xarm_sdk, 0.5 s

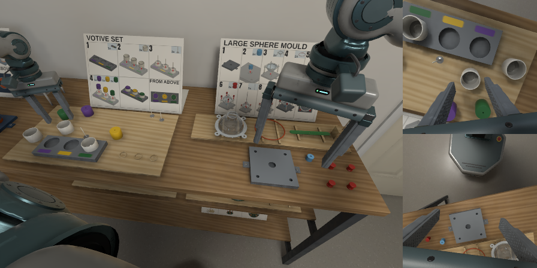R 442 -4 1097, 0 0 -100, 0 100 0, 128. L 355 754 939, 0 0 -100, -71 71 0, 63. Base. Camera 125 41 1407, 61 32 -72, 47 -88 0
right.set_servo_cartesian([442.3, -3.7, 1096.9, -179.9, -0.1, 180.0])
right.set_gripper_position(850)
left.set_servo_cartesian([355.2, 753.5, 939.4, -179.9, 0.1, -135.2])
left.set_gripper_position(419)
base.move(0.0, 0.0, 0.0)

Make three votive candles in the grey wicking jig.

right.set_servo_cartesian([442.2, -3.8, 1096.9, -179.8, -0.1, 180.0])
left.set_servo_cartesian([352.9, 754.2, 902.2, -179.9, 0.0, -135.2])
base.move(0.0, -0.1, 0.0)
